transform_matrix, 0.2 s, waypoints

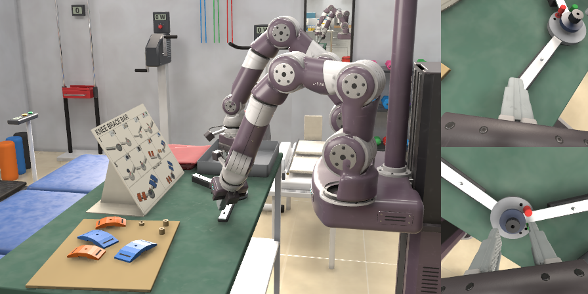R 418 -217 85, 2 0 -100, 77 -64 1, 44. L 412 -11 52, 35 -54 -76, -84 -54 0, 0. Base. Camera 89 1379 614, 22 -94 -26, -98 -22 -2
right matrix: 0.640 0.768 0.018 0.418 0.768 -0.640 0.003 -0.217 0.014 0.012 -1.000 0.085; gripper: 0.044
left matrix: 0.409 -0.842 0.352 0.412 -0.642 -0.540 -0.545 -0.011 0.649 -0.004 -0.761 0.052; gripper: 0.000
base: 0.000 0.000 0.000

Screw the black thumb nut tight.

right matrix: 0.631 0.776 0.010 0.420 0.776 -0.631 0.002 -0.215 0.007 0.006 -1.000 0.084
left matrix: 0.409 -0.842 0.352 0.412 -0.642 -0.539 -0.545 -0.012 0.649 -0.003 -0.761 0.052
